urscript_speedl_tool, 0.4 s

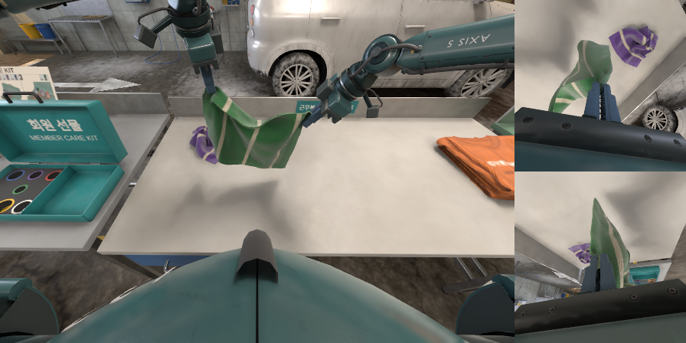R 140 280 443, -50 83 26, -21 18 -96, 3. L -114 183 443, 0 96 28, -34 -26 90, 4. Base. Head 0 48. Camera 1392, 0 74 67, 100 0 0

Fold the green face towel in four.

speedl(in_tool([-0.013, -0.011, -0.056, 0.06, 0.41, -0.23]), a=5) # right
rq_move(255) # right
speedl(in_tool([0.013, -0.005, 0.034, 0.00, 0.01, 0.44]), a=5) # left
rq_move(255) # left
set_base([0.000, 0.000, 0.000])
set_head([0.00, 0.00])
